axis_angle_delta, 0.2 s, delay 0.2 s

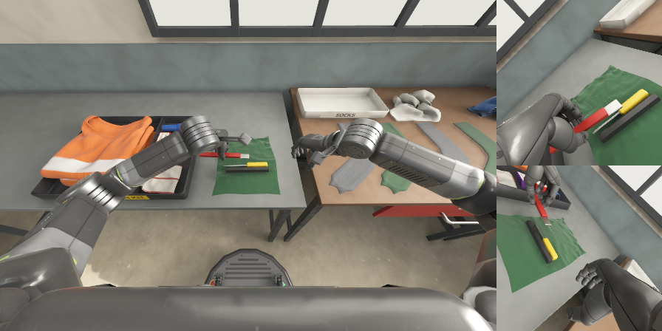R 441 -189 92, 0 0 -100, 86 51 0, 49, tips 15 15 125, 21 78 126, 4 78 125, -12 78 122, -27 81 109. L 468 89 97, 0 0 -100, -100 6 0, 13, tips 15 -31 125, 22 -59 125, 4 -59 125, -12 -59 121, -28 -55 109. Base. Head 0 52. Camera 91 -1 562, 58 0 -82, 0 -100 0

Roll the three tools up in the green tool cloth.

right position: -0.3 -2.7 0.0; rotation: 0.03 0.04 1.00 3.6; gripper: 4.9; thumb: 0.0 0.0 0.0; index: 0.0 0.1 0.0; middle: 0.0 0.0 0.0; ring: 0.0 0.0 0.0; little: 0.0 0.0 0.0
left position: -0.9 -6.0 -2.1; rotation: 0.32 0.05 0.95 0.5; gripper: 0.0; thumb: 0.1 -2.2 -0.8; index: -0.1 1.1 -0.4; middle: 0.0 0.8 -0.4; ring: 0.0 0.2 -0.1; little: 0.0 0.0 0.0
base: 0.0 0.0 0.0
